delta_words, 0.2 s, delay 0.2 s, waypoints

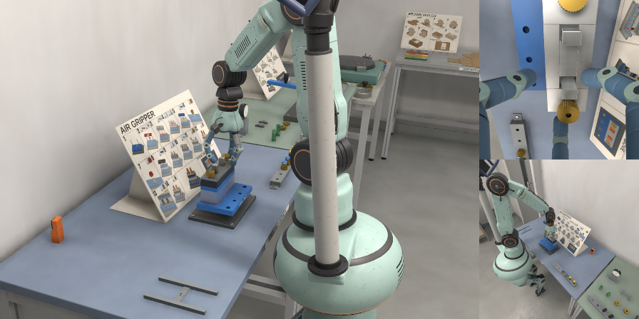R -22 615 1379, -2 100 -7, -64 4 77, 59, tips 0 -34 146, 29 17 146, -37 24 148. Base. Camera 768, 1 41 91, 100 -3 0

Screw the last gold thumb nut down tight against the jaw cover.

R left 3 up 14 near 6 tipaway 0 close 10t500501500i501501500m512489497 B500499500
